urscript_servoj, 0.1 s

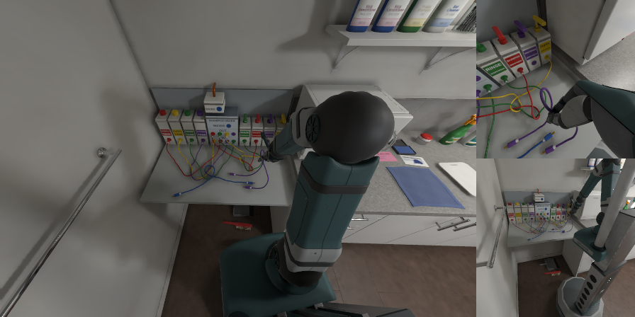R joints 10 12 134 6 76, 511 -43 1041, 34 53 -77, 32 -84 -44, 0, tips 15 43 124, 17 51 126, 6 45 63. Torso joints 712. Base. Head -10 49. Camera 17 160 1660, 64 -11 -76, -17 -99 0
servoj([0.1751, 0.2113, 2.3399, 0.1011, 1.3214])
rq_move(255)
set_thumb([0.015, 0.043, 0.124])
set_index([0.017, 0.051, 0.126])
set_middle([0.006, 0.045, 0.063])
set_torso([0.712])
set_base([0.000, 0.000, 0.0000])
set_head([-0.1695, 0.8610])

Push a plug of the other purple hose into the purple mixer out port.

servoj([0.2366, 0.2626, 2.4034, -0.0663, 1.2171])
rq_move(254)
set_thumb([0.018, 0.070, 0.112])
set_index([0.022, 0.025, 0.113])
set_middle([0.006, 0.044, 0.063])
set_base([0.000, 0.000, -0.0001])
